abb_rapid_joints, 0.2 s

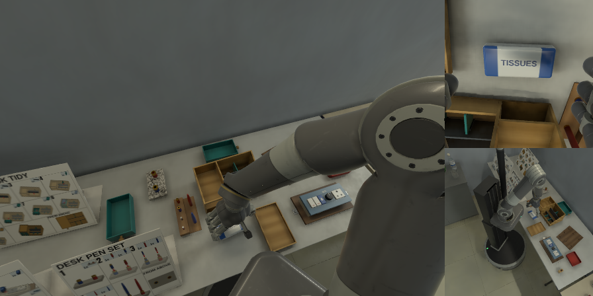R joints -27 27 41 140 -51 29 -53, 198 311 111, -1 1 -100, -88 48 1, 140, tips 0 -83 176, 30 80 178, 0 80 178, -30 80 178. Torso joints 774. Base. Head 38 53. Camera -2 201 875, 47 37 -80, 61 -79 0
MoveAbsJ [-27.0,27.3,41.2,140.0,-50.9,29.0,-52.9], vmax, fine, tool0;
g_MoveTo 140.1;
Set_thumb [0.0,-83.1,176.0];
Set_index [30.3,79.9,178.0];
Set_middle [0.0,80.3,178.0];
Set_ring [-30.3,79.9,178.0];
Set_torso [774.4];
Set_base [0.0,0.0,0.0];
Set_head [37.9,53.0];

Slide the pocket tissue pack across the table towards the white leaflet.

MoveAbsJ [-36.7,32.6,30.6,139.6,-59.6,22.0,-41.8], vmax, fine, tool0;
g_MoveTo 140.5;
Set_thumb [0.0,-82.8,175.5];
Set_index [30.3,80.2,177.9];
Set_middle [0.0,80.7,177.8];
Set_ring [-30.3,80.3,177.9];
Set_base [0.2,0.0,0.0];
Set_head [38.0,53.0];
